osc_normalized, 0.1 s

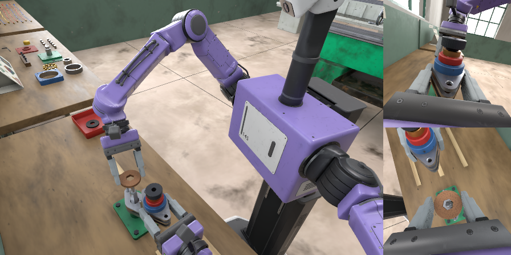R 527 -32 193, -4 57 -82, 100 7 0, 57. L 489 93 198, 28 -96 0, -96 -28 0, 58. Base. Camera 566 435 718, -33 -71 -62, -92 39 4

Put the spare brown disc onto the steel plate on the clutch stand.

[-0.005, 0.004, -0.055, 0.000, 0.000, 0.000, -0.02, 0.000, 0.000, 0.000, 0.000, 0.000, 0.000, -0.03, 0.000, 0.000, 0.000]
